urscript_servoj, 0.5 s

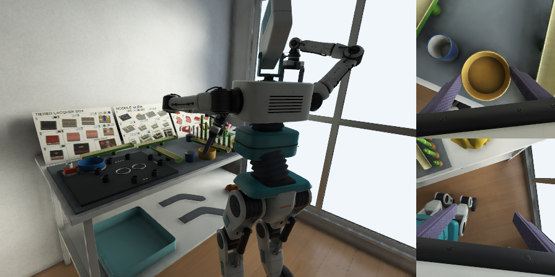R joints 6 133 26 107 -38 102 -149, 300 -323 1225, 0 0 -100, 0 -100 0, 128. L joints 82 34 -100 127 -115 100 149, 364 174 860, 20 28 -94, 82 -57 0, 107. Torso joints 363. Base. Camera -771 600 1285, 90 -34 -28, -34 -94 3
servoj([0.1075, 2.3229, 0.4623, 1.8655, -0.6627, 1.7759, -2.5996]) # right
rq_move(0) # right
servoj([1.4228, 0.5964, -1.7373, 2.2130, -2.0038, 1.7508, 2.5993]) # left
rq_move(42) # left
set_torso([0.363])
set_base([0.000, 0.000, 0.0000])

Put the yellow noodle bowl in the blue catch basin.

servoj([0.1079, 2.3237, 0.4628, 1.8663, -0.6620, 1.7756, -2.5987]) # right
servoj([1.5003, 0.6714, -1.6602, 2.2787, -1.8945, 1.8030, 2.5596]) # left
rq_move(56) # left
